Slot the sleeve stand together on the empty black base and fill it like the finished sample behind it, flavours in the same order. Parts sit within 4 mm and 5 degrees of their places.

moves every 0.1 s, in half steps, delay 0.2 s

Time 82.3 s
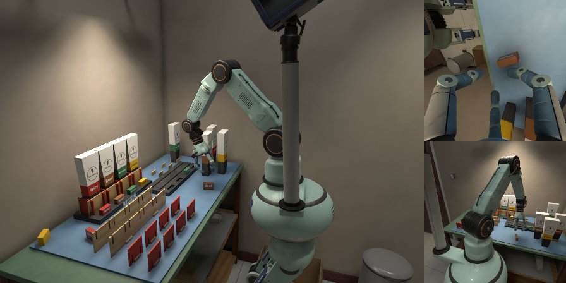C517 R498641599535593492452525584050t500467647i529516646m471516646e518515567

R503500501507514508500
R501500502507514508500
R501502502507514508500
R503502501507516508500
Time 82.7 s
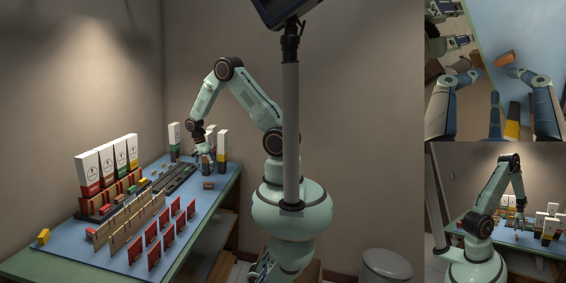C517 R498641599528596494461517590050t500467647i529516646m471516646e520512566

R500502500506518510500
R500504500507520512500
R503510501510530517500
R504520500510538522500
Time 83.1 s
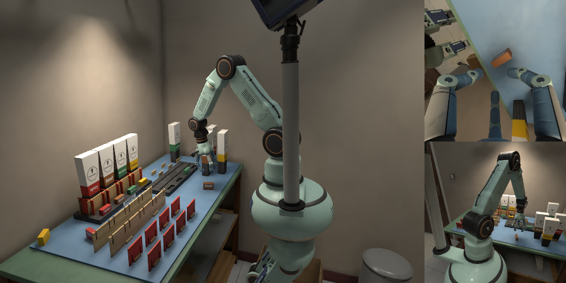C517 R498642599521598495472511595050t500467647i529516646m471516646e522510565

R503542501509542525500
R503560501507540524500
R503550501504526516500
R501530502
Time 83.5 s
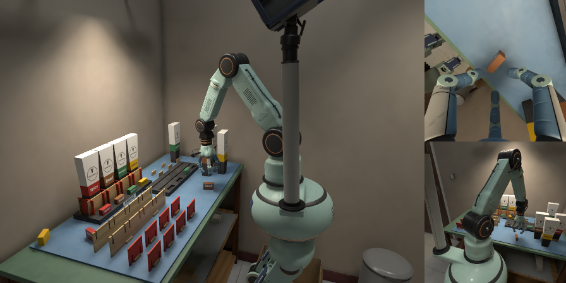C517 R498649599504600499499501600050t500467647i529516646m471516646e524511568

R500514500
hold
hold
hold
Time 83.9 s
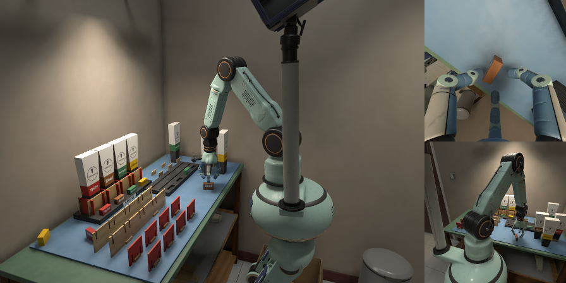C517 R498655599499600500506500600050t500467647i529516646m471516646e523513570

R500514500500498500500t500512500i490495500m510495500
R498530501502496499500
R498536501t500512500i490494500m510495500
R499530498500498500500t500503500i496497500m504498500
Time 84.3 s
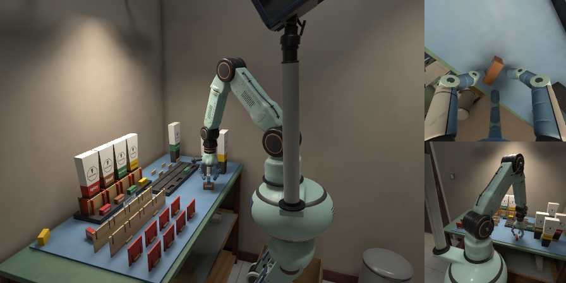C517 R498658599500600500505500600035t500476647i523513647m478513646e521516572

R499518498t500499500i496497500m499500500
Rt500505498i497498499m502498499
Rt500511495i491494495m510494495
Rt500517493i485490491m517490491
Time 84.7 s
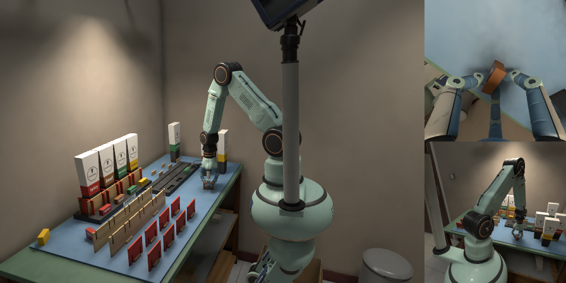C517 R498662599500600500504500600028t500478647i518511647m481512646e519519574

Rt500517493i484488490m517488491
Rt500517493i489489493m510489494
Rt500517492i494489495m504489496
Ri497489496m501489497
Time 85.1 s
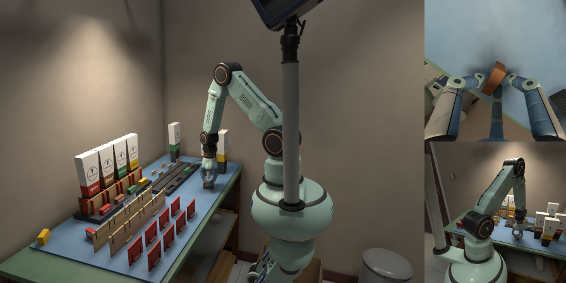C517 R498662599500600500504500600014t500479647i508510643m493510642e519519574

hold
Ri498488497m500488497
R500498500
R500486500i499487496m500487497
R500474500500498500500
R493478504500488500500t500517492i493491494m507491494
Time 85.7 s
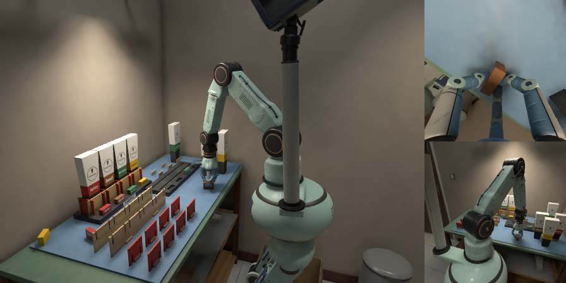C517 R498662599500600500504500600014t500479647i508509643m492510643e519518573

R480486509499474498500
R454488517499456498500
R430486526499440498500
R412484531498430497500
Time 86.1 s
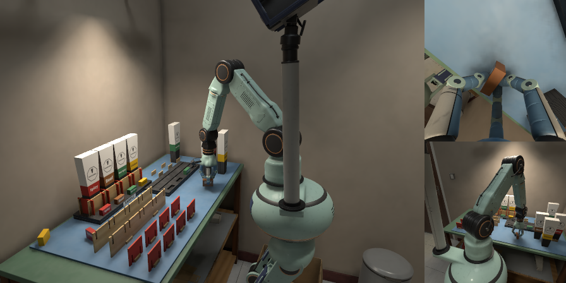C517 R495658600500600500490500600014t500479647i507510642m493510642e519517571

R406482533498428497500
R402482535496428498500
R403482536495428498500
R411484534495430498500
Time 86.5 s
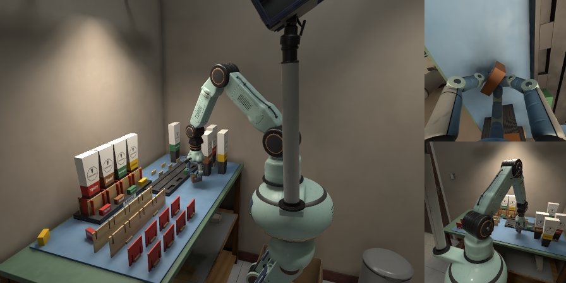C517 R476654607503600499442502582014t500479647i507510642m493510642e512523572

R422488528497434499500
R446494519498450501500
R471498510498466501500
R489508504498482501500
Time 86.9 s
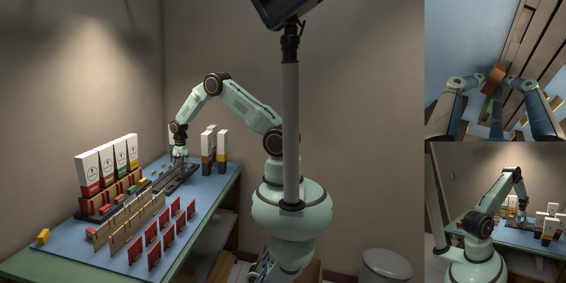C517 R458651614506600498410506544014t500479647i507510642m493510642e506532573

R497516502
R500514500
hold
hold
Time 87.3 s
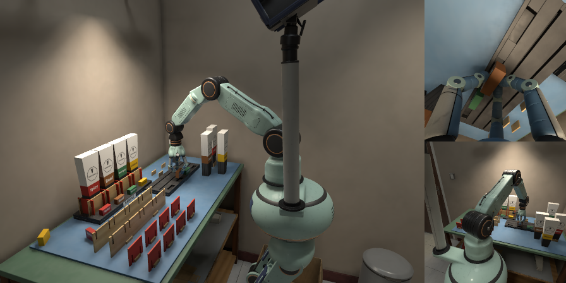C517 R456653615506600498406506533014t500479647i507510642m493510642e505535574

hold
R499510498515500494500
R498520497528500489500
R496522493521500493500
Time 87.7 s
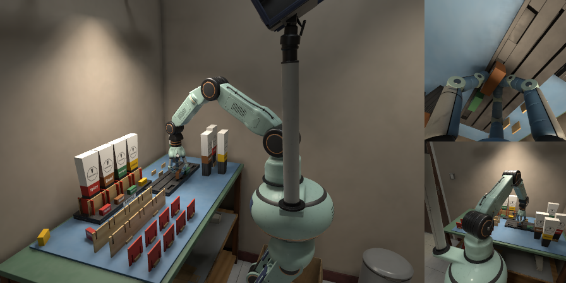C517 R456653615506600499406506533014t500479647i507510642m493510642e504535573

R499516494
R501510497
R498506497
R498506497497500502500
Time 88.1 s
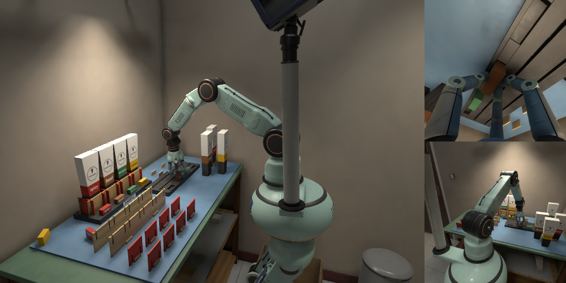C517 R455657614510599511406506534014t500479647i507510642m493510642e502536570

R500510500490500503500
R501512506482500505500
R502512508479500507500
R501506506
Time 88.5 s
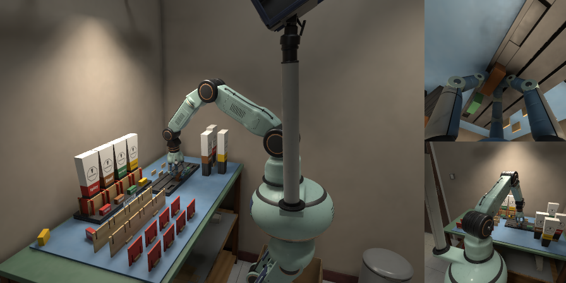C517 R455659613509599506406506534014t500479647i506510642m493510642e502538573

R499502503495500503500
hold
hold
R500502500t500513495i495494497m505493497
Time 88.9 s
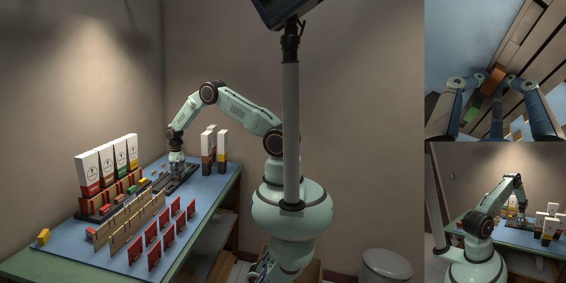C517 R456660614506600498406506533014t500479647i507510642m493510642e503539575

Rt500504498i498498499m502498499
Rt500499500i501500500m499500500
Rt500497500i503501500m497501500
Rt500495500i504502500m495502500
Rt500493500i513504503m488504503
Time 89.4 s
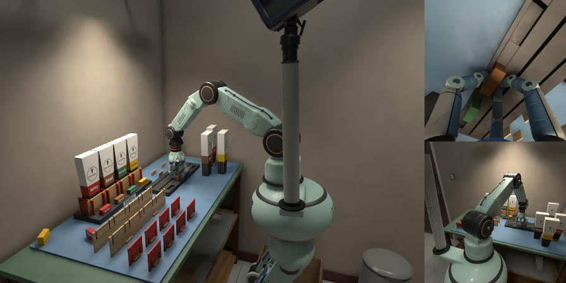C517 R455660614506600498406506533017t500477647i508511642m492511642e503539575

Rt500496500i513503504m487503504
Ri511502503
Rm494501502
Ri503500501
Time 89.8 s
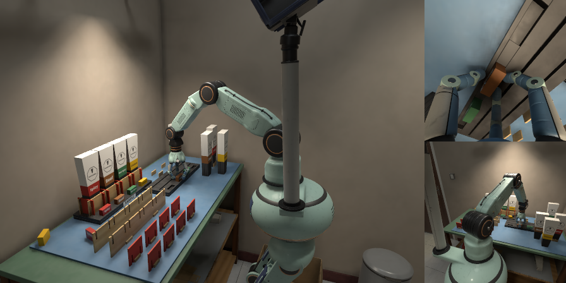C517 R456660614506600498406506533036t500471647i520514646m480514646e503539575

Ri502500501m498500501
hold
Rm499500500
R500498500
R500484500
R500470500
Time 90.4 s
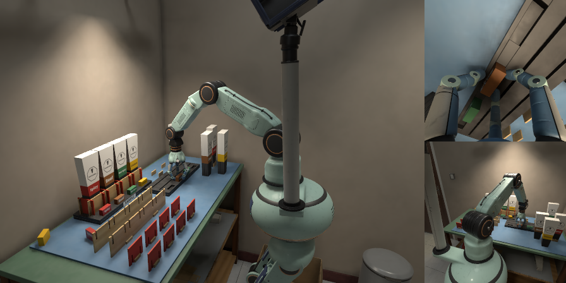C517 R455660614506600498406506533040t500471647i524514647m476514647e503539575

R500464500
R498464497500498500500
R490472478500488500500
R477476455500478500500
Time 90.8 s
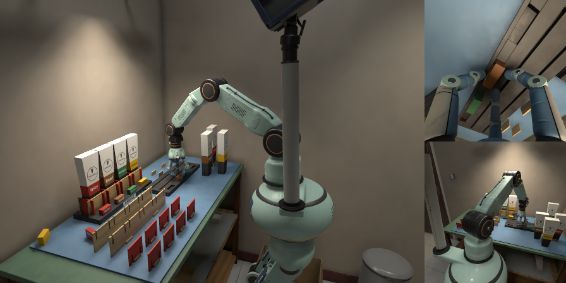C517 R455653614505600498406506533040t500471647i524514647m476514647e505535574

R465476426499470503500
R457472403499466503500
R453472389499464503500
R453476384499466503500
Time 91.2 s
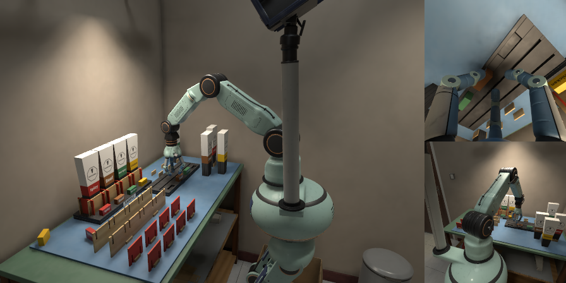C517 R448648599504600499401504513040t500471647i524514647m476514647e503529565

R453480384498468501500
R453482384498468501500
R455484383498468504500
R456488382498468504500
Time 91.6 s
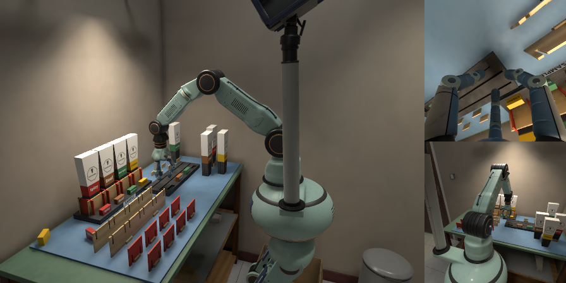C517 R438643574503600500401503488040t500471647i524514647m476514647e500525551

R456492382498470501500
R455494383498470501500
R453496384499468503500
R454498381499468503500
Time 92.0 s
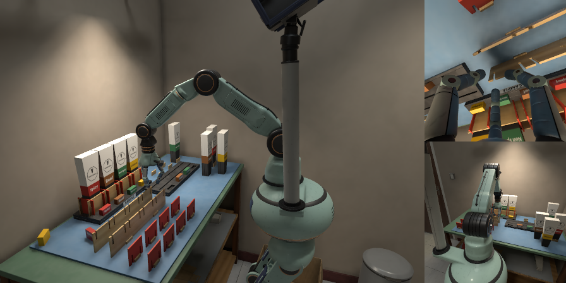C517 R428641549502600500406502465040t500471647i524514647m476514647e496526539

R455500383499468503500
R456502389499468503500
R464506412499470503500
R472508438499474503500
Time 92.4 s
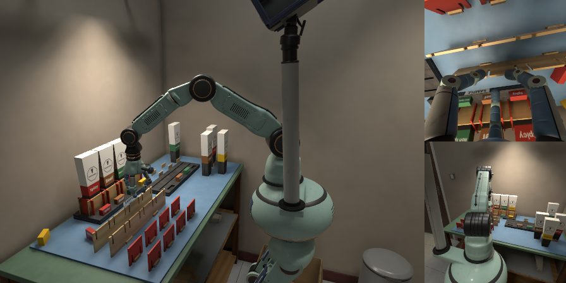C517 R418641523500600500418501443040t500471647i524514647m476514647e491531526

R484512468
R495518491
R500512500
R500504500
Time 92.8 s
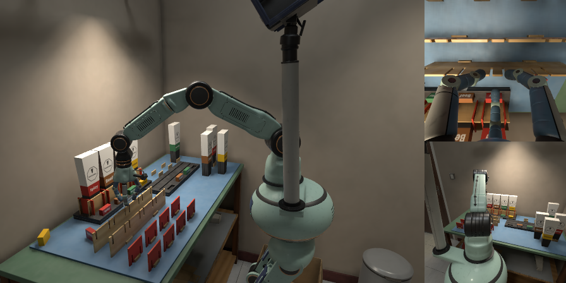C517 R414643515499600500425500434040t500471647i524514647m476514647e489535522

R500500500500498500500
hold
R500500500500500500500
R500504500t500506500i495497500m504497500
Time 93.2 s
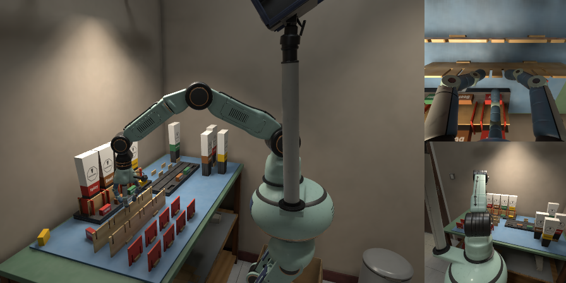C517 R414644515499600500425500434040t500471647i524514647m476514647e489536522

R500518496
R499532494t500506500i495497500m504497500
R499538494t500506500i495497500m504497500
R499534498t500506500i495497500m504498500
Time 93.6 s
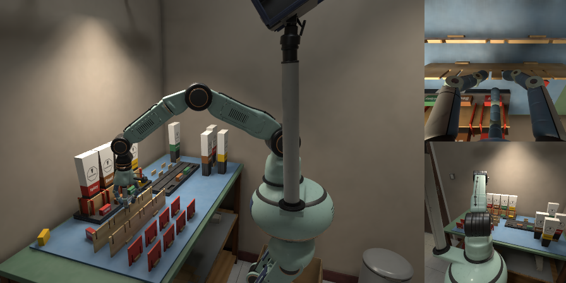C517 R414648514500600500425500434030t500477647i519512647m480512647e488538521

R500522500t500506500i495497500m504498500
Rt500506500i495497500m505498500
Rt500506500i495497500m504497500
Rt500506500i495497500m504497500
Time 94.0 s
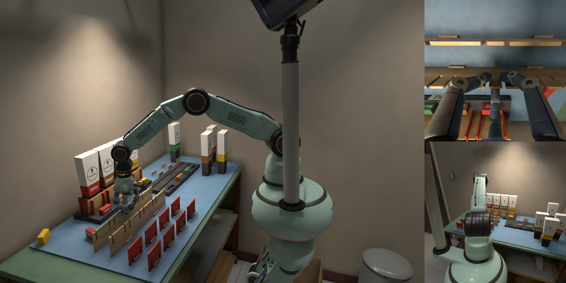C517 R414652514499600500425500434017t500485647i514508647m484509647e486541521

Rt500506500i495497500m505497500
Rt500506500i495497500m505498500
Rt500506499i494497499m501500499
Rt500506497i493496496m507496496
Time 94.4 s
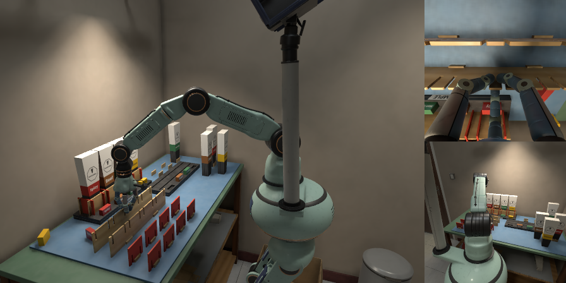C517 R414652514499600500425500434006t500491648i509505648m488507648e486540521

Rt500514491i483490487m518489488
Rt500521485i474485478m528483479
Rt500523484i473484476m530482476
hold
R500496500
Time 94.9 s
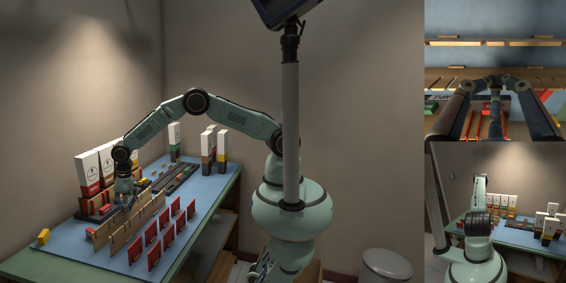C517 R414652514499600500425500434000t500495646i505503646m490507646e486541521

R500476500
R502454499
R502446499
R500452500
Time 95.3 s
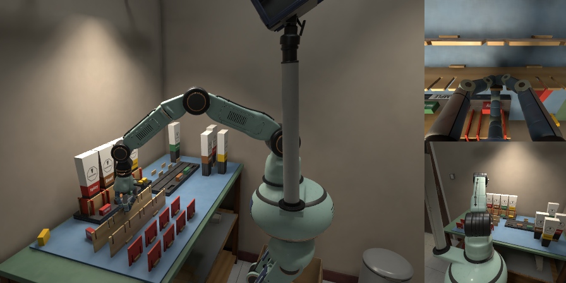C517 R414649514499600500425500434000t500495646i505503646m490507646e488538521

R500472500
hold
R500500500
hold
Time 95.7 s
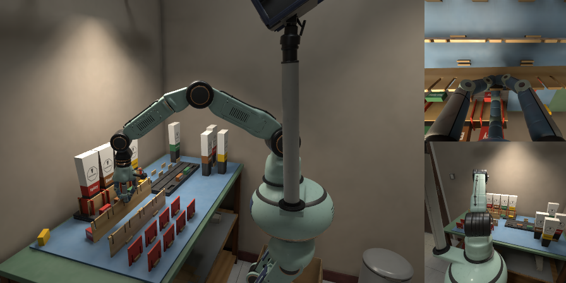C517 R414641514499600500425500434000t500495646i505503646m490507646e490534521

R501498506
R507500533
R515500563
R520500588
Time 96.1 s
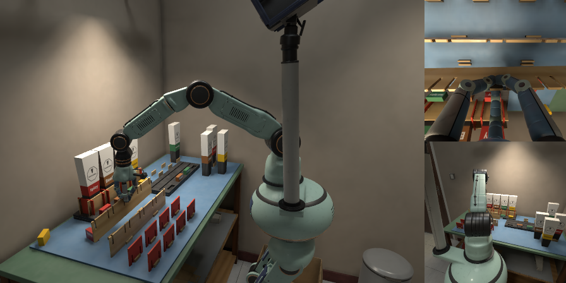C517 R415641516499600500425500434000t500495646i505503646m490507646e490533523

R523498602498502501500
R525500605
R525500605
R523500606503500501500
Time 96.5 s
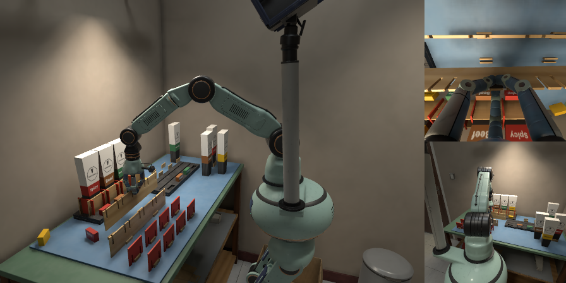C517 R420641537499600499424499434000t500495646i505503646m490507646e493529533

R523500606
R523500606
R524498608501502502500
R523500606
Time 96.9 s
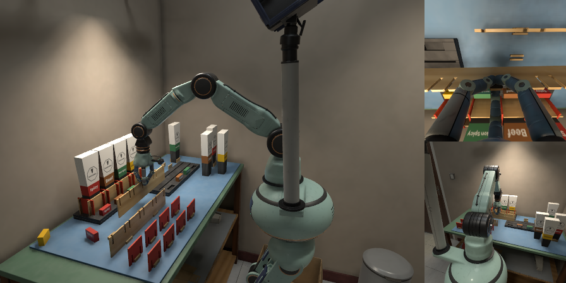C517 R425641560498600500424499434000t500495646i505503646m490507646e495528544

R522500605
R523500606
R523500606
R523502606501502502500
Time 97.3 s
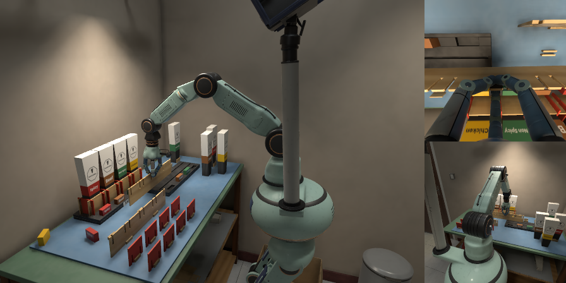C517 R430641584498600500424498435000t500495646i505503646m490507646e498529556

R523502606
R524500604
R523500606
R523502606
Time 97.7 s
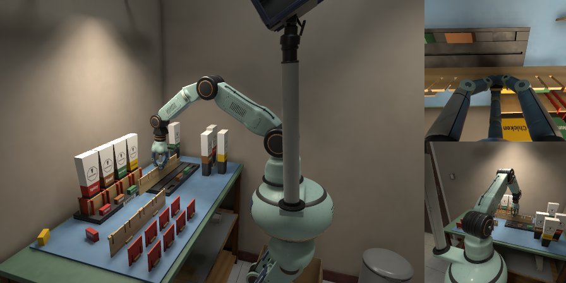C517 R435641607497600500424498436000t500495646i505503646m490507646e501534567

R523502602501502502500
R519504586
R515506567
R507510537
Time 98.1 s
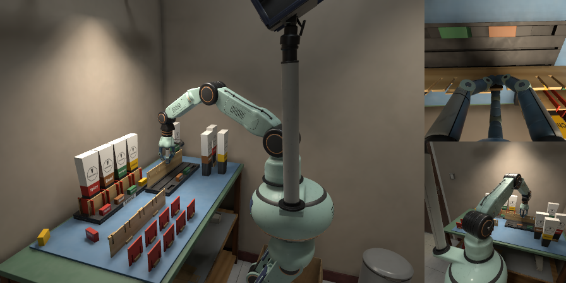C517 R440642628496600500423497436000t500495646i505503646m490507646e504542578

R502510512
hold
R499502498
hold
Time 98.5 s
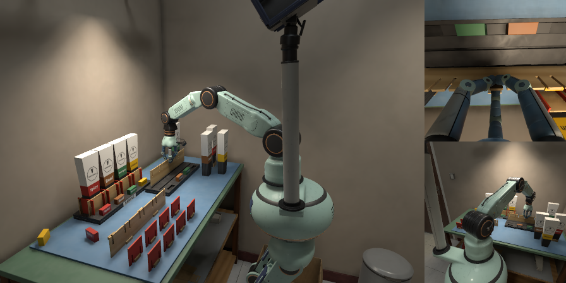C517 R442644633496600501423498436000t500495646i505503646m490507646e504545581

hold
R500502500504500500500
R499506498506500499500
R499512498
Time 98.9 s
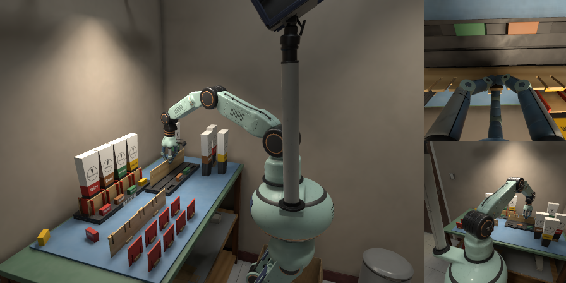C517 R441644633496600502423498436000t500495646i505503646m490507646e504545580

R500516500502500499500
R500512500
R498506497
R498502492
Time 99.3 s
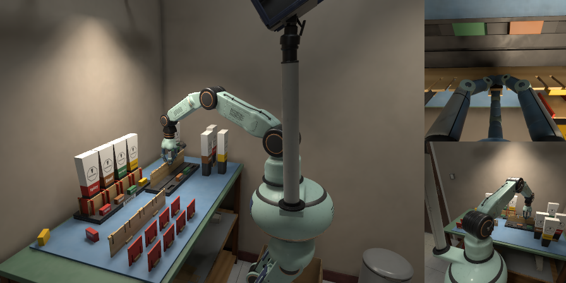C517 R441647633497600504423500436000t500495646i505503646m490507646e503546580

R497502490
R499502494498500501500
R500502500497500502500
R502502503494500501500
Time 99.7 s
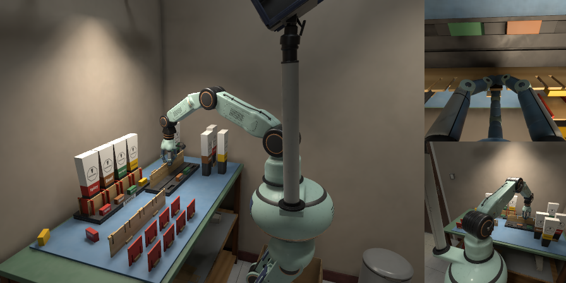C517 R441648632497600504423500436000t500495646i505503646m490506646e503546580

R501502506494500501500
hold
hold
hold
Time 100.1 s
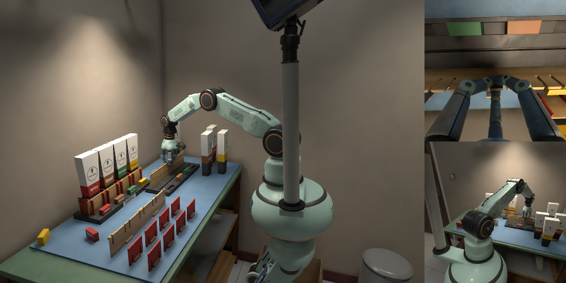C517 R441648633496600500423497436000t500495646i505503646m490507646e503548581

R502504499
R500508500
R495508503
R490502503
R492500502
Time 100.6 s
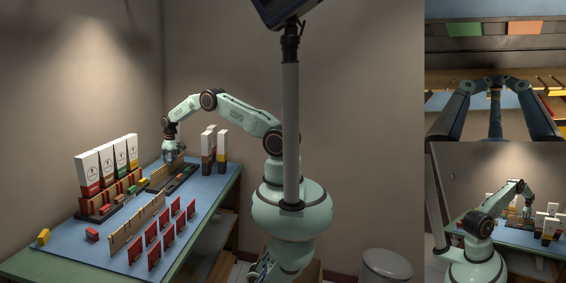C517 R441649633496600500423497436000t500495646i505503646m490507646e503549582

hold
hold
R498502501t500517489i479488483m523486484
Rt500506497i492496496m508495496
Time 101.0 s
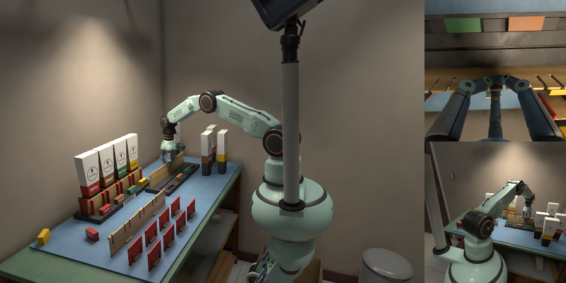C517 R440649633496600500423497436000t500495646i506503646m490507646e502550582

Rt500499500i501500500m499500500
Rt500497500i503502500m498501500
Rt500495499i504502499m496502499
Rt500489500i508505500m492504499
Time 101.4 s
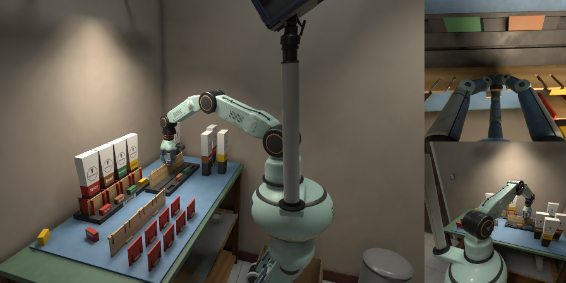C517 R440649633496600500423497436004t500493646i507504646m488508647e502550582

Rt500488501i508505501
Rt500493501m497501500
Rm502499500
hold
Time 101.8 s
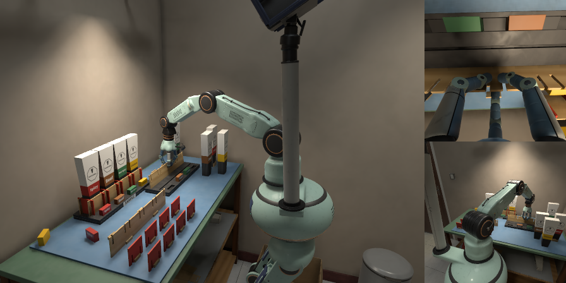C517 R440650633496600500423497436022t500481647i515508646m481511646e502550582

Rt500501500
hold
hold
R500482500t500488500i511506500m489506501
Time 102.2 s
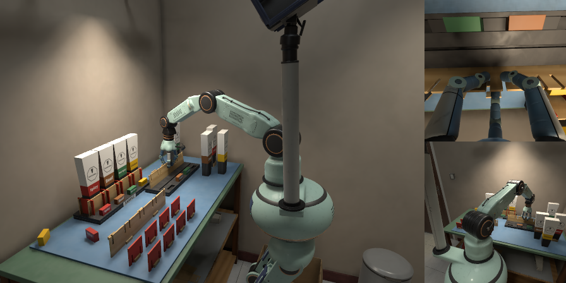C517 R440650633496600500423497436022t500481647i516509647m484510646e502550582

R500464500t500486500i512507500m488507501
R500454500
R502458499
R501472497500508500500
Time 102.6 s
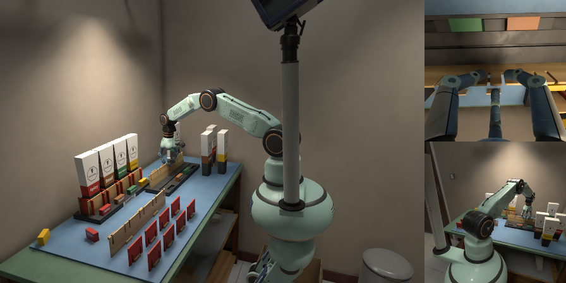C517 R440643633496600500423497436046t500469647i527515647m473516647e503547581

R498482497500516500500i501501500
R497490490499522498500
R495492487499524498500
R494494481498528501500
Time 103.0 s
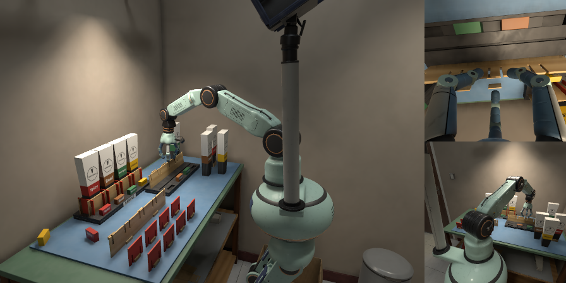C517 R439639632496600500417497445049t500467647i528516647m472517647e504544580

R493496479498530501500
R495498487500520500500
R497500495
hold
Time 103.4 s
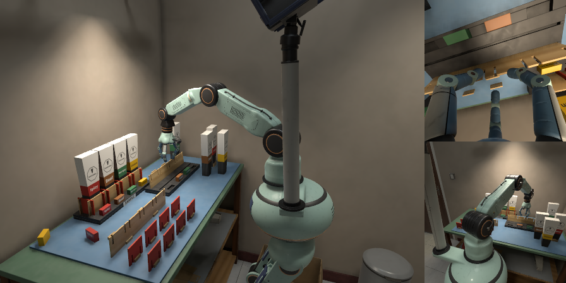C517 R438638628496600500408496461050t500467647i529516647m472517647e503542578

hold
hold
B500502500
B500506500
B500510500
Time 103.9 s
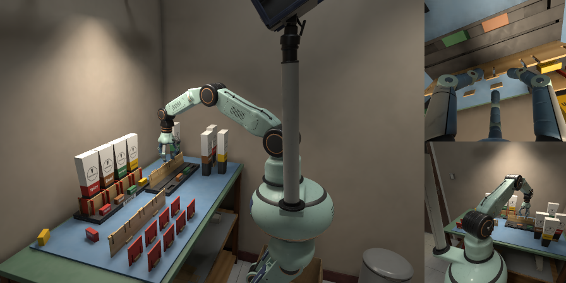C517 R438638628496600500408496461050t500467647i529516647m472517647e503542577

B500515500
B500519500
B500522500
B500525500
